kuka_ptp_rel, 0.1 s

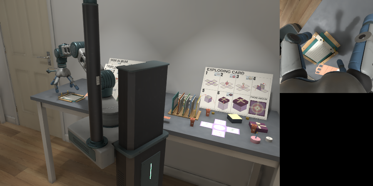R joints 22 -21 49 59 0 72 69, 718 -69 74, 0 0 -100, 35 -94 0, 120, tips 0 -70 157, 124 0 138, 0 70 158, -124 0 138. Torso joints 584. Base. Camera -678 553 557, 66 -68 -33, -71 -70 3

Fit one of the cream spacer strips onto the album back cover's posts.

PTP_REL {A1 -0.50, A2 0.48, A3 1.90, A4 -0.56, A5 1.24, A6 -0.14, A7 -0.65}
GRIP(120.9)
